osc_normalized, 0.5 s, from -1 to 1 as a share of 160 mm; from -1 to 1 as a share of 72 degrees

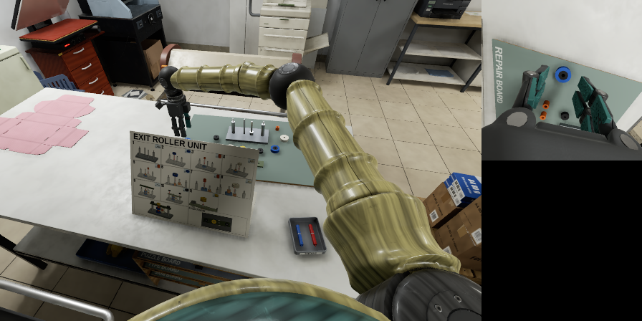R 967 -130 98, -1 0 -100, 84 -54 0, 55. Base. Head -24 46. Camera 124 -33 727, 64 -29 -72, -41 -91 0

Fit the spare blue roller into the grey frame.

[0.001, 0.006, -0.109, 0.006, 0.002, 0.002, 0.02, 0.000, 0.000, 0.000, 0.000, 0.000]
